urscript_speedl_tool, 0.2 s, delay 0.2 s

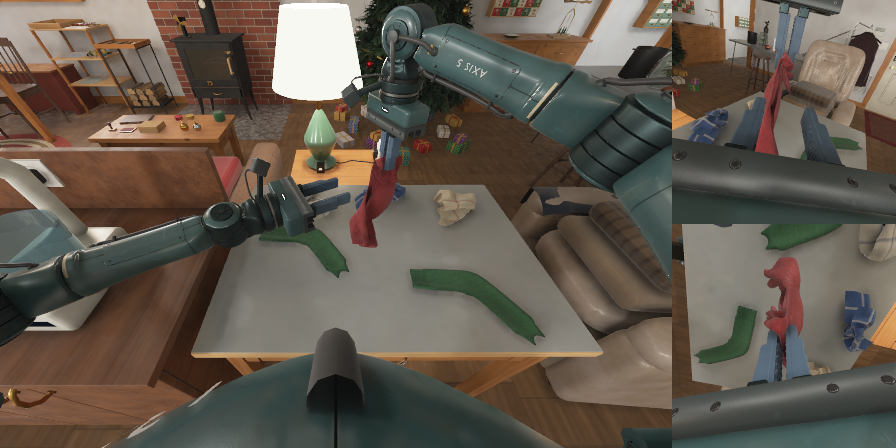R 104 265 442, 0 100 0, -48 0 88, 6. L 4 295 385, 89 0 45, 45 3 -89, 40. Base. Head 0 45. Camera 1321, 0 71 71, 100 0 0

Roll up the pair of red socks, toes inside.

speedl(in_tool([0.000, 0.000, 0.000, 0.00, 0.00, 0.00]), a=5) # right
rq_move(246) # right
speedl(in_tool([0.000, 0.000, 0.000, 0.02, 0.01, 0.00]), a=5) # left
rq_move(162) # left
set_base([0.000, 0.000, 0.00])
set_head([0.00, 0.00])
